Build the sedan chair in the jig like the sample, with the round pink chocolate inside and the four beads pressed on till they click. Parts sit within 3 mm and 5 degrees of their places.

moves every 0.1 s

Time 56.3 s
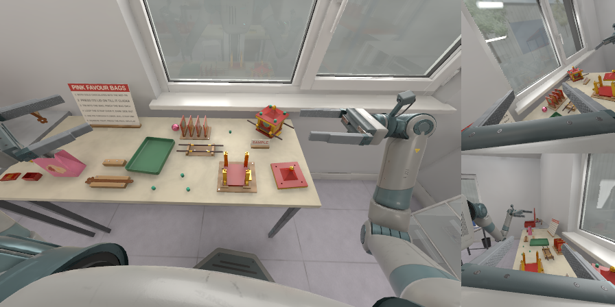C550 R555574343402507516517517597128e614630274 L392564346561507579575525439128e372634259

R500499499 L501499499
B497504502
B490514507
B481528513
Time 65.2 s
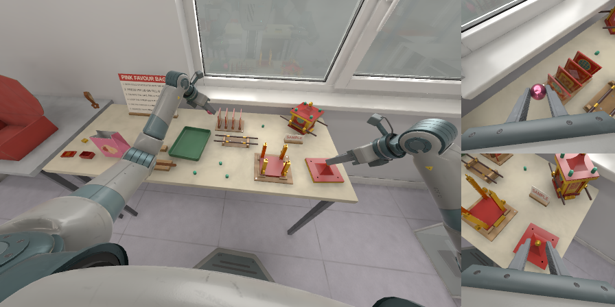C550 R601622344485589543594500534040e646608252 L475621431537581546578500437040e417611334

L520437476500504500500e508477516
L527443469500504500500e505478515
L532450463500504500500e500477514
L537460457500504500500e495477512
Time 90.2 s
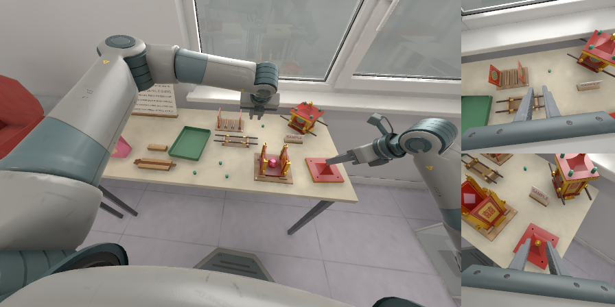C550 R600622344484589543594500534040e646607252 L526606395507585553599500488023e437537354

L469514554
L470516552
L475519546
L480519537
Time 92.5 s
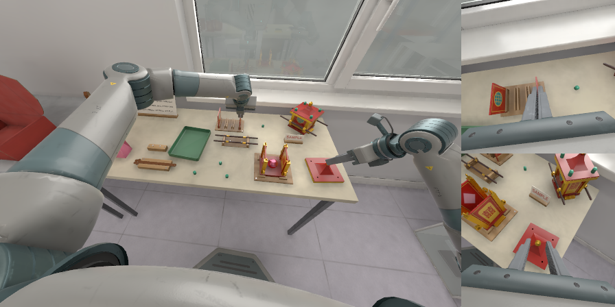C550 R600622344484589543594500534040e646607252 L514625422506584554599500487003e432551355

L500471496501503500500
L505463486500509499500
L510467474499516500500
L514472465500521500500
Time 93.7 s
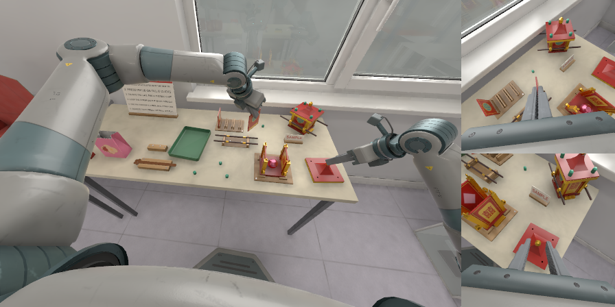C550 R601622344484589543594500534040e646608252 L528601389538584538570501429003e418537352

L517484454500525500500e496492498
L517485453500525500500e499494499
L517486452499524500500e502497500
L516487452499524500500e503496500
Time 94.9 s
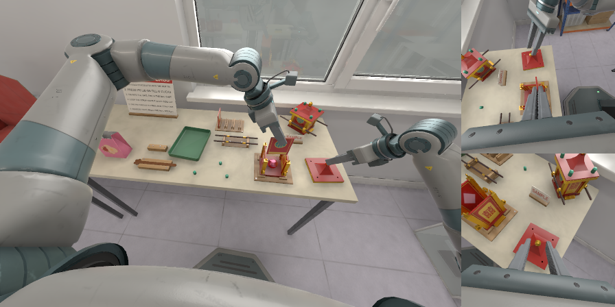C550 R600622344484589543594500534040e645608252 L544595341553584496492500400003e423537353

hold
hold
hold
L499500499
hold
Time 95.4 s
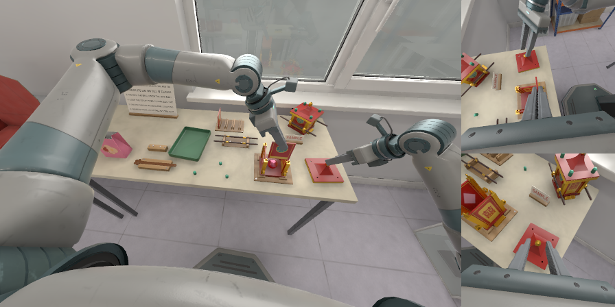C550 R600623344484589543594500534040e645608252 L545597339554584493487499401003e424538353

L499504499
L499507499
L499510499
L499511499501500500500
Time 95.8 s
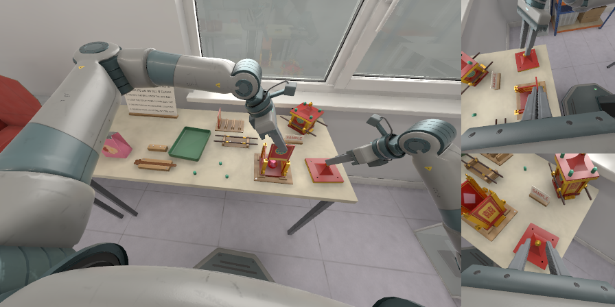C550 R600623344484589543594500534040e646608252 L545600339554584493487499401003e424540353

L499511500
L499511499
L499514499
L499520499
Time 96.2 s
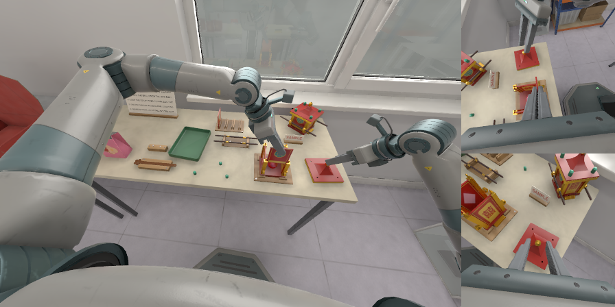C550 R600623344484589543594500534040e646608252 L545604339553584493487500401003e424542354

L499526499
L499531500
L499533499
L499531499e502519501
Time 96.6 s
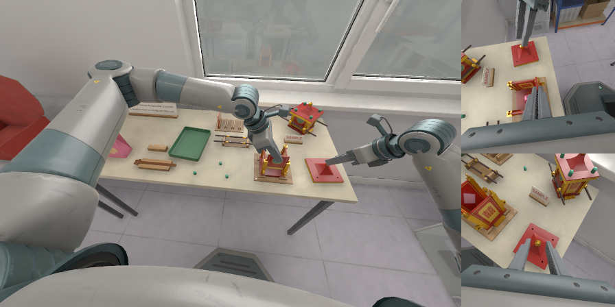C550 R600623344484589543594500534040e646608252 L545614339553584493487500401003e425549354

L499525499
L499519499
L499512499
L499508499
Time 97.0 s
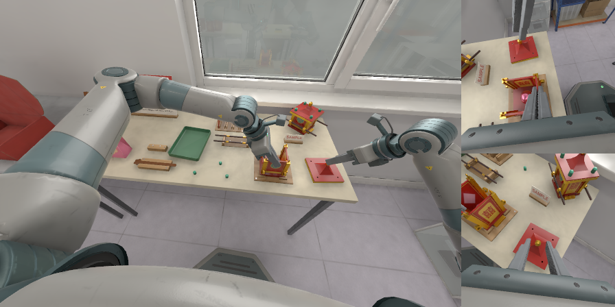C550 R600622344484589543594500534040e646608252 L545622339553584493487500401003e425553354

L499504500
hold
hold
hold
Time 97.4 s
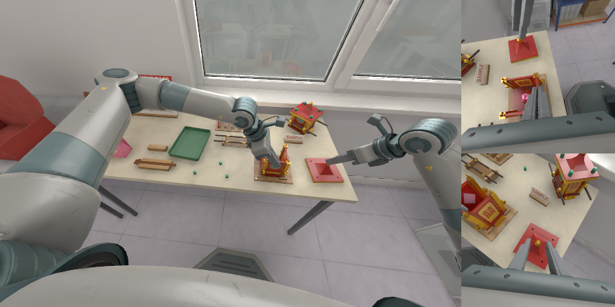C550 R601622344484589543594500534040e646608252 L545622339553584493487500401003e425554354

hold
L499500499500500500517
hold
hold
hold
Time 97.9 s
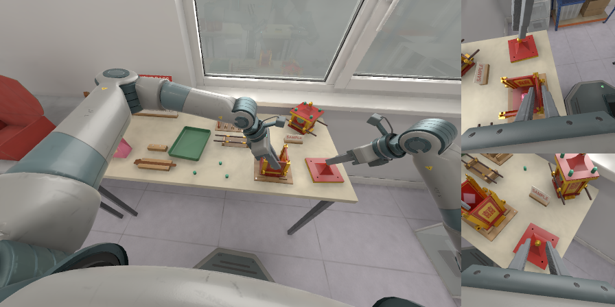C550 R600622344484589543594500534040e646608252 L545623339553584493487500401020e425554354

hold
hold
L491487500
L485474501500499500500
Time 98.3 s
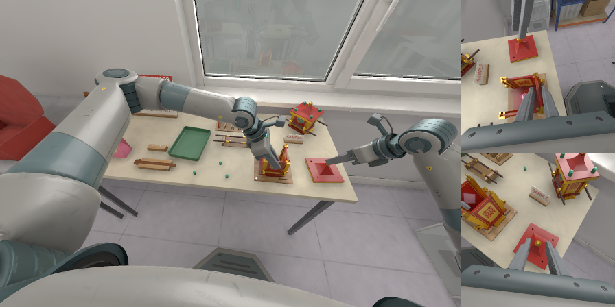C550 R600622344484589543594500534040e645608252 L544622339553584493487500401020e425554354

L482461504500495500500
L484455505500489500503
L485452511500484500500e487464495
L484451516500480500500
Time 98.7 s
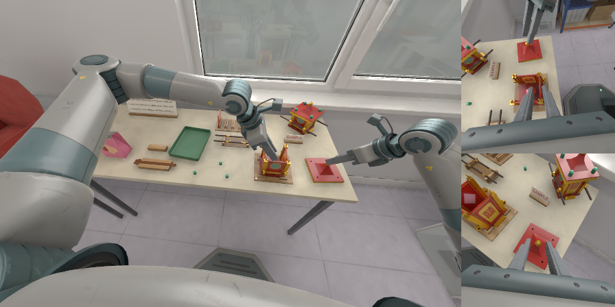C550 R601622344484589543594500534040e646608252 L539610341554584497495500400023e419544353

L480454526500478500500
L475461533500477500500
L470471541500477500500
L468480545500478500500
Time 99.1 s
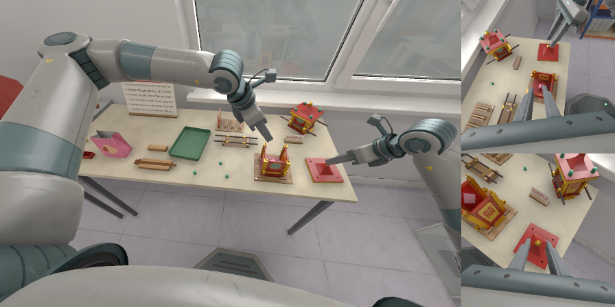C550 R601622344484589543594500534040e646608252 L531594353552584513525500403023e411534350

L466489548500478500500
L465495549500477500500e480495492
L466501549500477500500
L466505549501477500500
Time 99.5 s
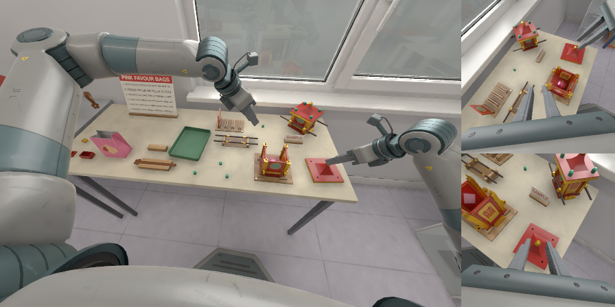C550 R601622344484589543594500534040e646608252 L520591370547584526550499413023e404532347

L466509548501477500500
L466512548501477500500
L466514547500477500500
L466517547500477500500e497508500
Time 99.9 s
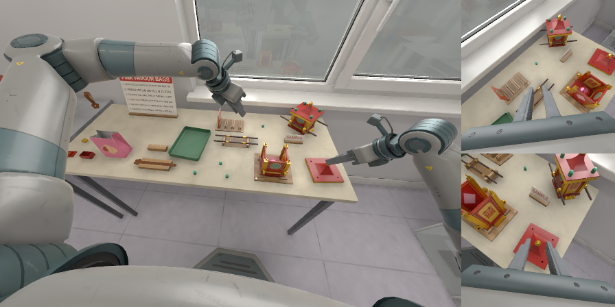C550 R601622344484589543594500534040e646608252 L510594385539584537569500428023e400535346

L467518546500477501500
L468519546501477501500
L469521545501477500500
L468523544501477500500
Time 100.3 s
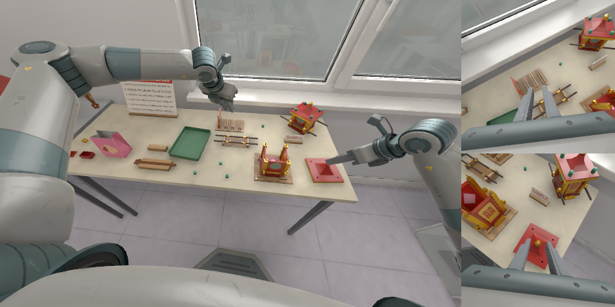C550 R601622344485589543594500534040e646608252 L498602404525585547588500453023e400538347

L469525543501477500500
L470526541501478500500
L475527536500480500500
L480525529500483500500e516513507
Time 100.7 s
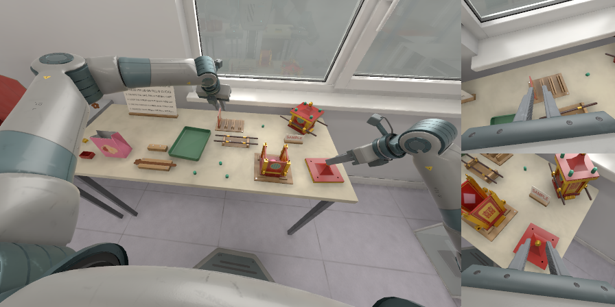C550 R601622344485589543594500534040e646608252 L488612419512585552597499478023e403544348

L488517518501489500500
hold
hold
hold
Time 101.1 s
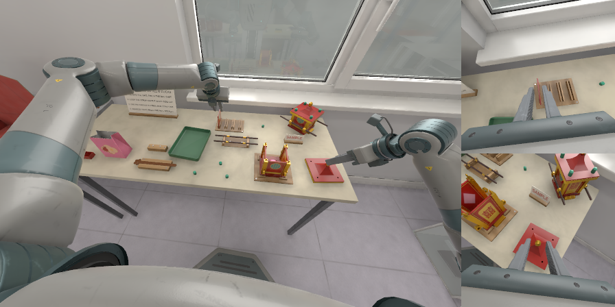C550 R601622344485589543594500534040e646608252 L485616424507584553599500487023e405546349

hold
L500510501
L501519503
L501525504
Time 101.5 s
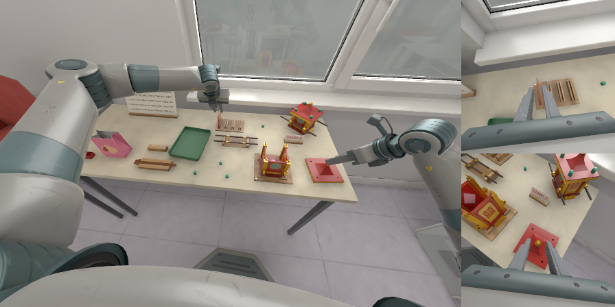C550 R601622344485589543594500534040e646608252 L485619424507584553599500487023e406548350

L500522504
L499515503500500500500
hold
hold
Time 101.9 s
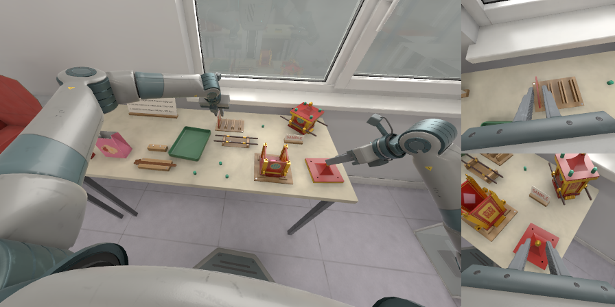C550 R601622344485589543594500534040e646608252 L486626425507584553599500487023e407552350

hold
L500499499500500500477
hold
hold
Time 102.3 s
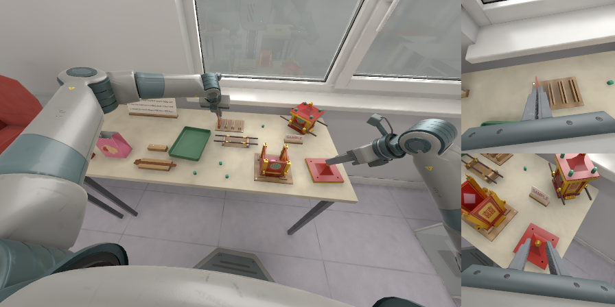C550 R601622344485589543594500534040e646608252 L486626425507584553599500487003e407552350

L499499499
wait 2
L500485499
L502472497500502500500
L510465489500509500500
L520468480500517500500e494482497
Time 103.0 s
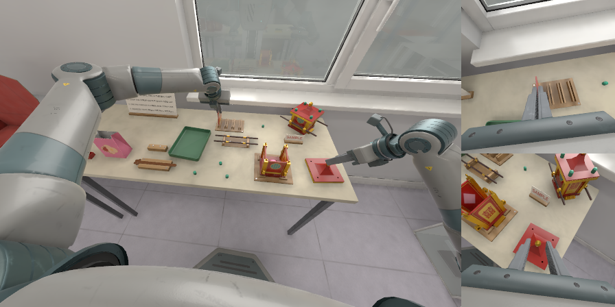C550 R601622344484589543594500534040e646608252 L487619424508584553599500484003e406548350

L527475472500522500500e494484497
L532478469500524500500
L534481467500524500500
L534483466500524499500
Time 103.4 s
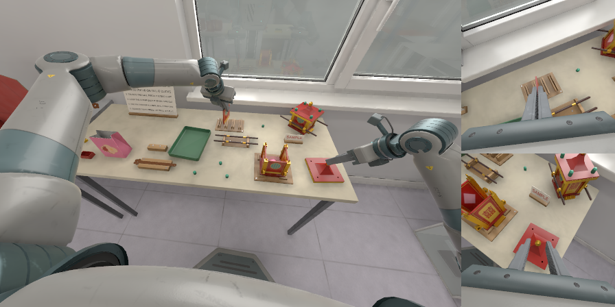C550 R601622344485589543594500534040e646607252 L497610414522584549591501458003e404543349

L534484466499524499500
L533484466499524499500
L533485465500524500500
L534485464500524500500e507494502
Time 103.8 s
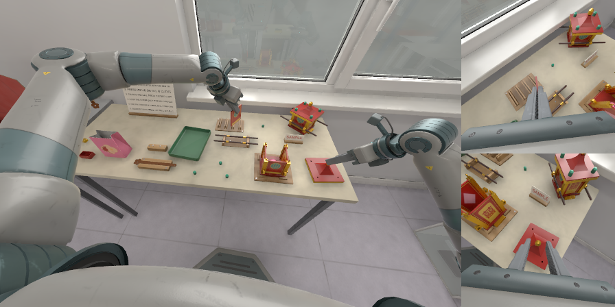C550 R601622344484589543594500534040e646608252 L509605403535584540575500434003e404541349

L534486464500524500500e510494503
L534487464500524500500e513495504
L533488463500524499500e513498504
L533488463500524499500
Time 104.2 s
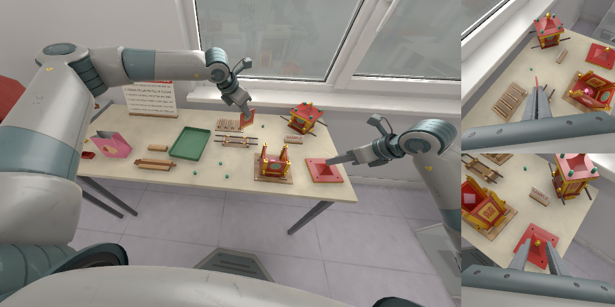C550 R601623344484589543594500534040e646608252 L521601390545585529553501415003e408539350

L533488463500524499500
L533489463500524500500
L532490463499524500500
L532490463499524500500
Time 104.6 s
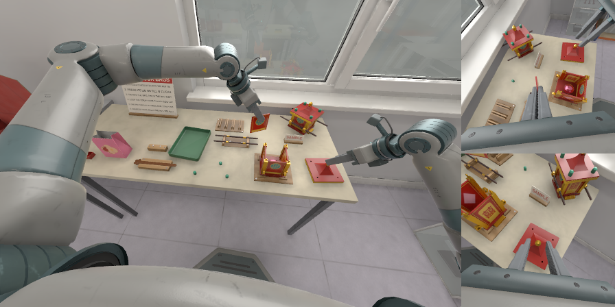C550 R601623344485589543594500534040e646608252 L533598377552584514526500403003e414539351

L532492463500524500500
L531494463500524500500
L528499466500522499500
L523502472500518499500
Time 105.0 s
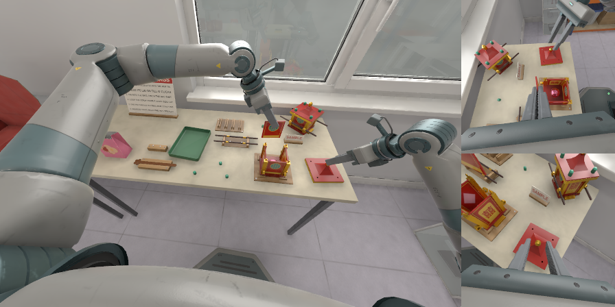C550 R601623344485589543594500534040e646608252 L544596365553585499497500400003e423541353

L513503482500512499500
L505501491
hold
L499499498
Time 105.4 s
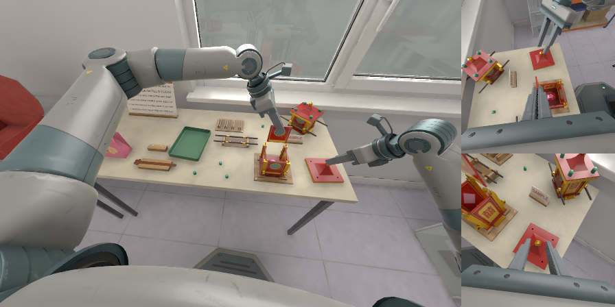C550 R600623344485589543594500534040e646608252 L547597360554584493487500401003e427543354

hold
L499500499
L499503499
L499507499
L499510499
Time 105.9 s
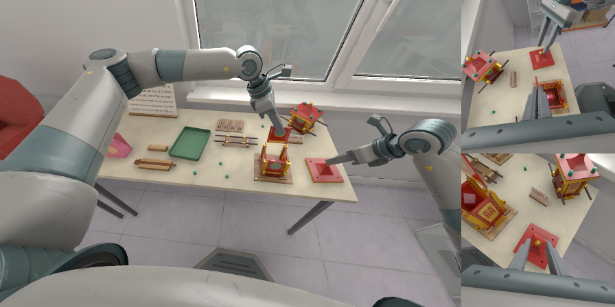C550 R600623344484589543594500534040e646608252 L547598360553584493487500401003e427543354

L499511499e501504500
L499511499
L499511499
L499514499
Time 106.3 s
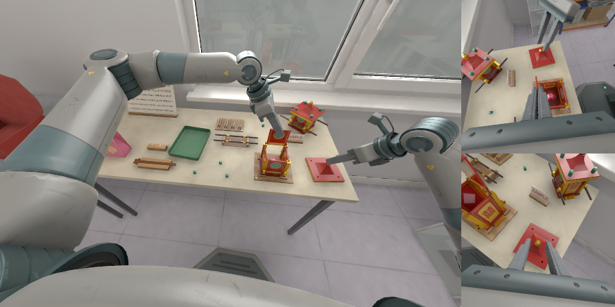C550 R600621344484589543594500534040e646607253 L547601360554584493487500401003e427543354

L499520499
L499527500
L499532500
L499533499
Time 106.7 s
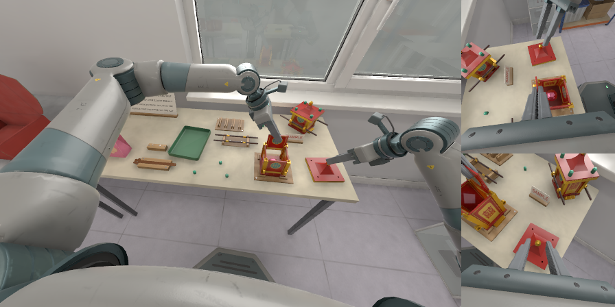C550 R600621344485589543594500534040e646607253 L547610360553584493487500401003e427549354

L499531499
L499524499
L498518499
L499512499
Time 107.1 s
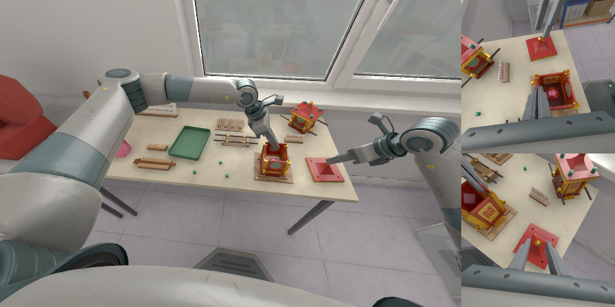C550 R600621344484589543594500534040e646607252 L547619360553584493487500401003e427555354

L499508499
hold
L499501499
hold
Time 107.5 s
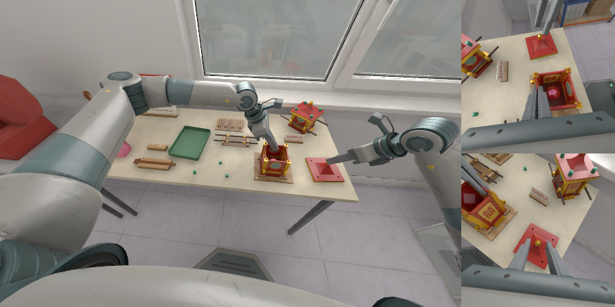C550 R600621344484589543594500534040e646607253 L547621360553584493487500401003e427556354

hold
hold
L499500499500500500517
hold
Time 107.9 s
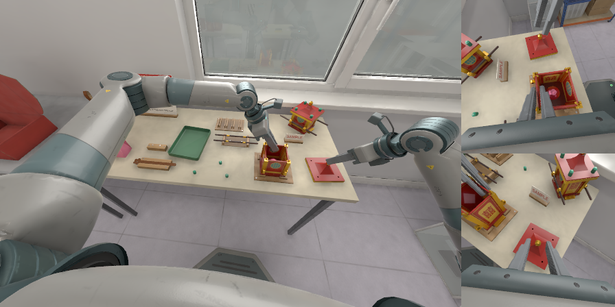C550 R600621344484589543594500534040e646607253 L547622360553584493487500401020e427556354

hold
hold
hold
hold
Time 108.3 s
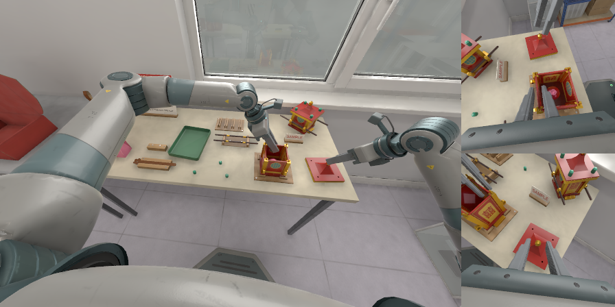C550 R600621344484589543594500534040e646607253 L547622360553584493487500401020e427556354

R498514504 L491487500
R496528509 L484474501500499500500
R496527508 L478459504500496500500
R497514504500500500460 L474453505500493500500
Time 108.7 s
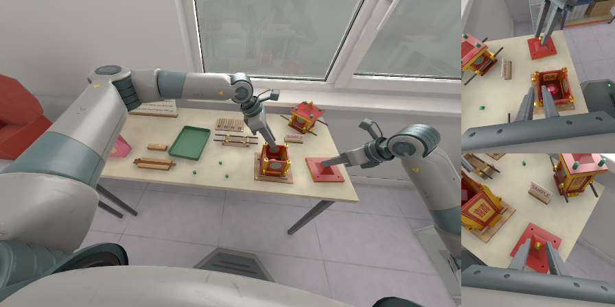C550 R600629346484589543594500534038e644610252 L542613361553584495490500401020e423552354

L465453509500490500500
L455458512500488500500
L445470517499486500500e452481485
L439480519499486500500e447485481
